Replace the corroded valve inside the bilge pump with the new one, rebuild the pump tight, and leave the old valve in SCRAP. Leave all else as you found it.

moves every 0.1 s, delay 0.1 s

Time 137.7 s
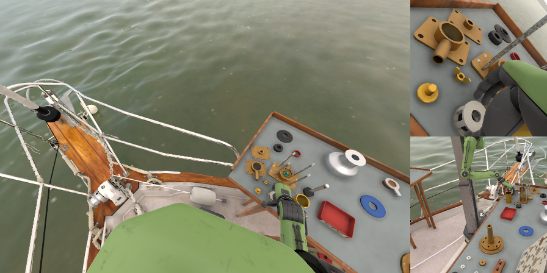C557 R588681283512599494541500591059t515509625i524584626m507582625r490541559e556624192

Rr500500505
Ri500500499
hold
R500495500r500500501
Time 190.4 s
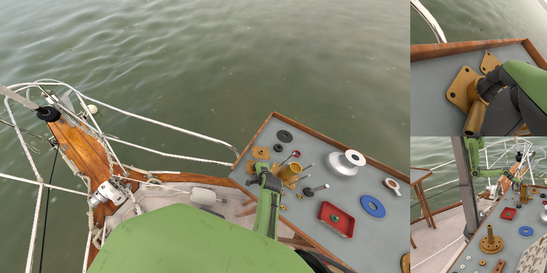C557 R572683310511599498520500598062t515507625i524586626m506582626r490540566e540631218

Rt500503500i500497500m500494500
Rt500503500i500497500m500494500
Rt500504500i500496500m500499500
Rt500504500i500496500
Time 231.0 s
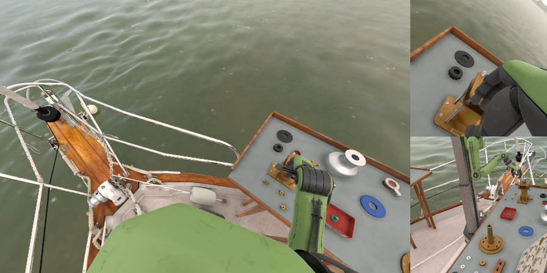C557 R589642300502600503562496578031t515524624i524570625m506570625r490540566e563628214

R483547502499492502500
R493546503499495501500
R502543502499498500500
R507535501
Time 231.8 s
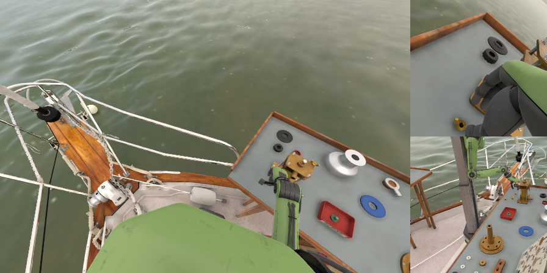C557 R583673301500600500552500586031t515524624i524570625m506570625r490540566e552630209

hold
hold
hold
R500508501500499500500
R499517501
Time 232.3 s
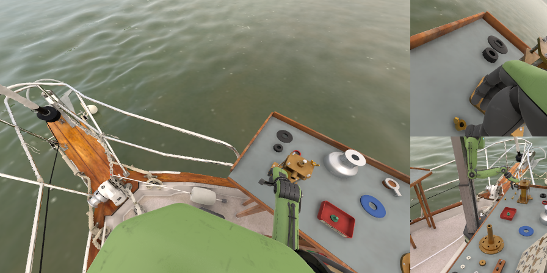C557 R584674301500600501552500586031t515524624i524570625m506570625r490540566e552630209

R499522501500499500500
R500523500500499500500
R500519500500499500500
R500514500500499500500
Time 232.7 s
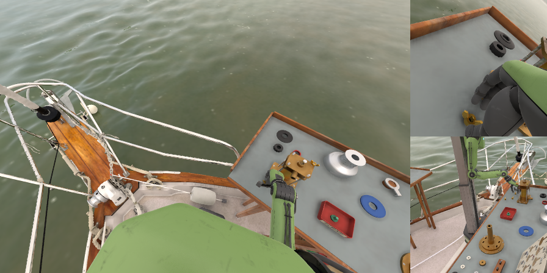C557 R584683301500600500550500586031t515524624i524570625m506570625r490540566e551630209

R500507500
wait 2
R500500500
hold
Rt500504500i500496500m500495500
hold
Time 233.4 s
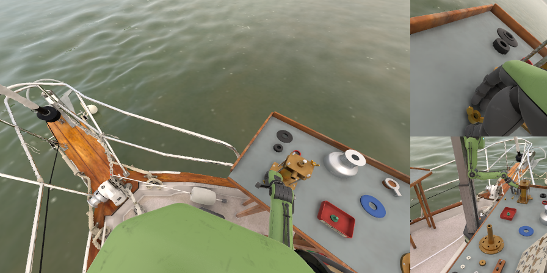C557 R584686301500600500550500587031t515524624i524570625m506570625r490540566e551630210

Rt500504500i500496500m500495500
Rt500504500i500496500m500495500
Ri500496500m500495500
Rt500503500i500496500m500495500
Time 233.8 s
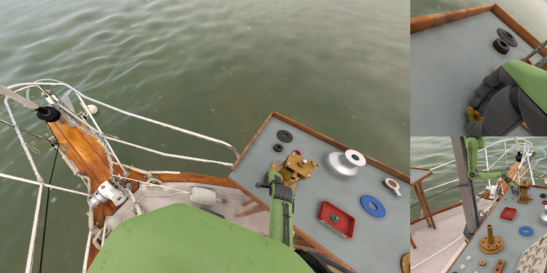C557 R584686301500600500550500587020t515529624i524564625m506563626r490540566e551630210

Rt500503500i500495500m500494500
Rt500504500i500495500m500495500
Ri500495500m500494500
Rt500499500i500495500m500500499
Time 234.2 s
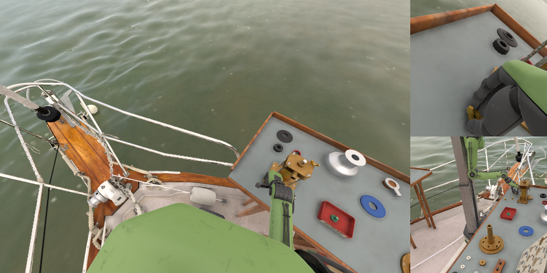C557 R584685301500600500550500587012t515531624i524559625m506558626r490540566e551630210

Ri500495500
Rt500504499i499499499m500498499
Rt501510498i499499499m500495499r500500498
Rt501509498i499500499r500500497
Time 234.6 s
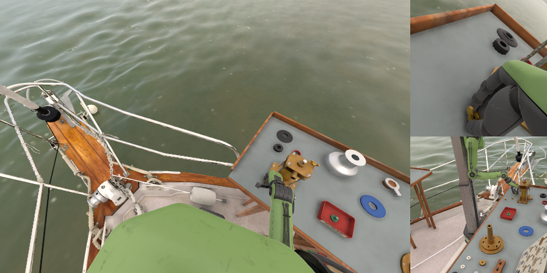C557 R584685301500600500550500587011t515531624i524556625m506556625r490540566e551630210

R499496500t501506499m500497499
R499488500t500506499i499497499m500496499r500500497
R496477501500499499500t500507498i499496499m500495498r500500497
R491468501500497499500
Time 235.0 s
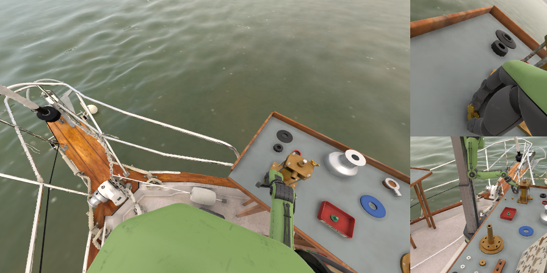C557 R583682301500600500550500587009t516532625i524558625m506556626r490541562e551630209

R486459503500497499500r500500497
R486452507501497500500
R491449512501499501500t500508498r500501498
R499450517500501501500t500509498r500501498
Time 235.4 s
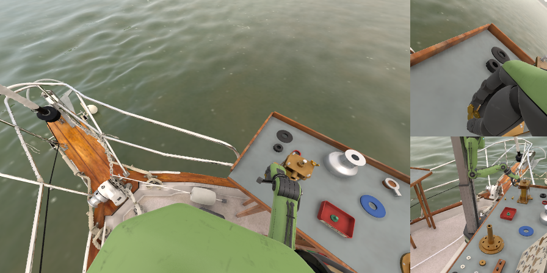C557 R579664303501600501546498589009t516532624i524557626m506556626r490541559e549630210

R510454522500504501500t500510497i499496498m500495497
R521459526499507501500m499494497r500501498
R531464526499509500500
R538468525499511499500r500501499
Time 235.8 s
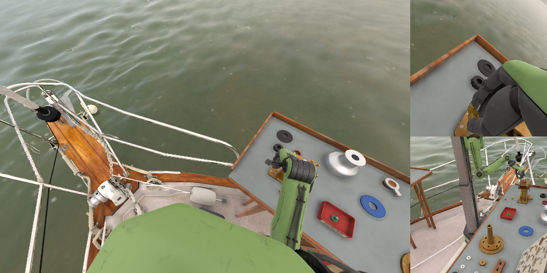C557 R584645313500600501552499585008t516533624i523557625m506555625r490542557e555630225

R541473522499512499500
R542478519500512499500
R537486515500511499500
R529494510500509500500
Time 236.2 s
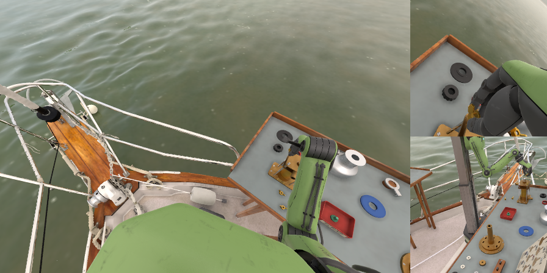C557 R601634322501600500566499575008t516533624i523557625m506555625r490543556e569625241

R519503506500506500500
R510510502500503500500
R503511500
R500506499500501500500
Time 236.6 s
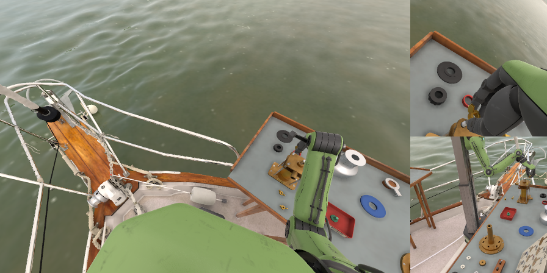C557 R608636324500600500572500569008t516533624i523557625m506555625r490543556e575622244

Rt499509497
hold
R500500501
hold
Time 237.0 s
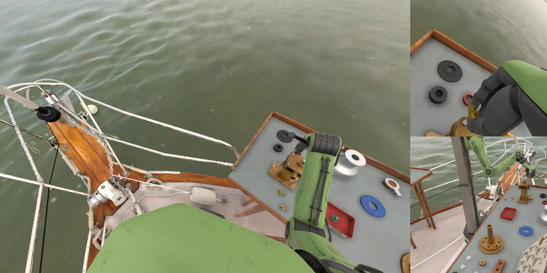C557 R608637324500600500572500569008t515533624i523557625m505555625r490543556e575622243

hold
R499505500500499500500
R499509500
R499510500
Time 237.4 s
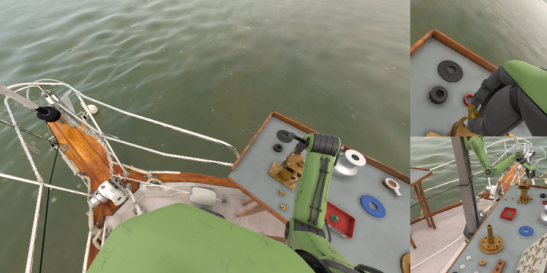C557 R608638324500600500572500570008t515533624i523557625m505555625r490543556e574622243

R500507500
R500506500
R500505500
R500504500
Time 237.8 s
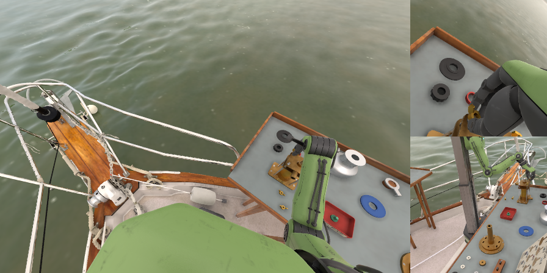C557 R608642324500600500572500570008t515533624i523557625m505555625r490543556e573623242

hold
R500500500500499500500
hold
R500500501500500500500
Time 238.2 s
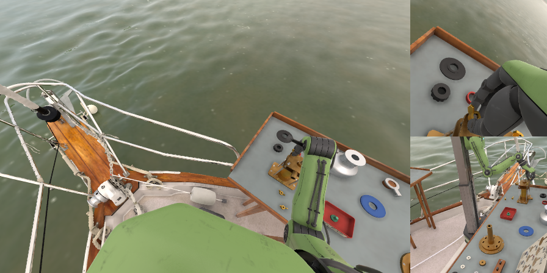C557 R608642324500600500571500570008t515532624i523557625m505555625r490543556e573623241

Rt499507499i500498500m500496498
Rt500503499i500499500m500499499
Rt500499500i500501500m500501500
Rt500498500i500502500m500502500
Rt500497500i500504500m500504500
Rt500496500i500505500m500505500
Rt500492500i500510500m500513500r500499504
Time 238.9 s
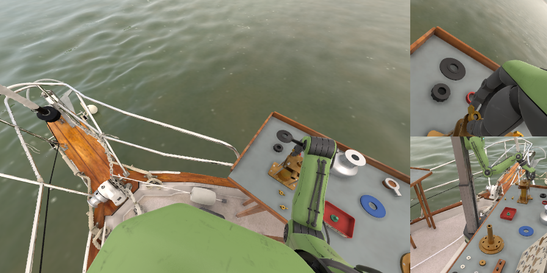C557 R608642324500600500571500570013t515529624i523559625m505557625r490543556e573623242

Rt500495500i500509500r500499505
Rm501508500r500499505
Rr500499505
Rr500499505
